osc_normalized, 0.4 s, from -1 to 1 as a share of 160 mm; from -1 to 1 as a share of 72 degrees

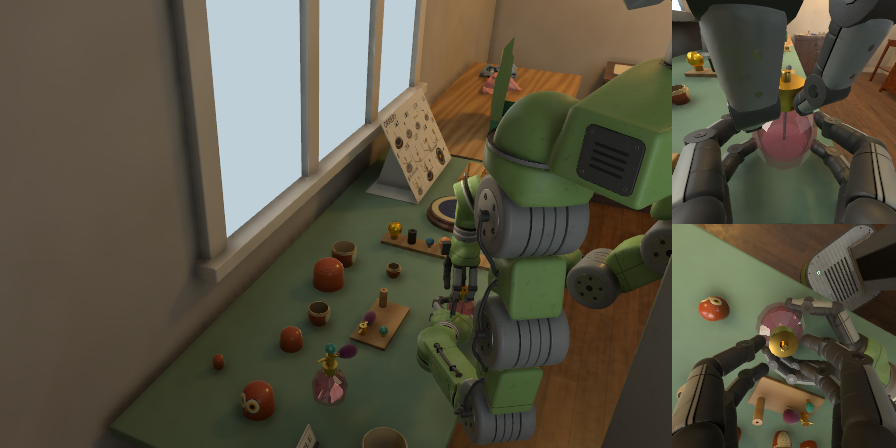R 440 -113 917, -2 4 -100, -84 54 4, 38, tips 19 -27 147, 18 27 147, -18 27 147, -18 -27 146. L 428 -124 856, 48 -83 -29, -86 -50 -1, 60, tips 19 38 146, 18 -38 146, -18 -38 146, -18 39 146. Base. Camera -319 790 1766, 70 -50 -51, -57 -82 2

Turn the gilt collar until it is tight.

[-0.097, 0.008, 0.000, -0.005, -0.002, 0.706, 0.39, 0.000, 0.000, 0.000, 0.000, 0.000, 0.000, 0.000, 0.000, 0.000, 0.000, 0.000, 0.000, 0.000, 0.000, 0.000, 0.000, 0.000, 0.000, 0.29, 0.000, 0.000, 0.000, 0.000, 0.000, 0.000, 0.000, 0.000, 0.000, 0.000, 0.000, 0.000, 0.000, 0.000, 0.000]
